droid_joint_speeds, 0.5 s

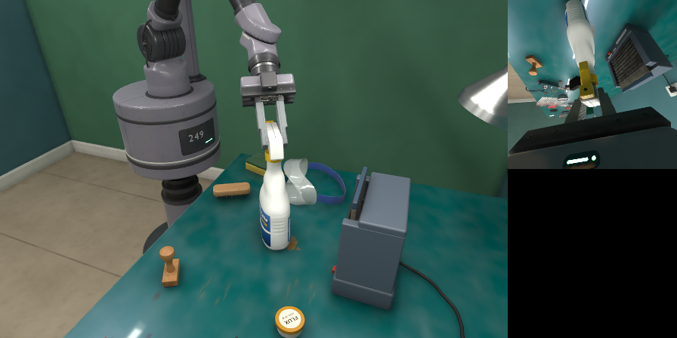R joints 3 31 110 -105 33 117, 614 -154 248, 57 -51 -64, 67 75 0, 27. Torso joints 110. Camera 1018 -638 556, -60 62 -51, 74 68 -4

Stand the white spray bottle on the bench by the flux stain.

[0.00, 0.01, 0.00, -0.03, 0.00, 0.03, 0.39, 0.000]
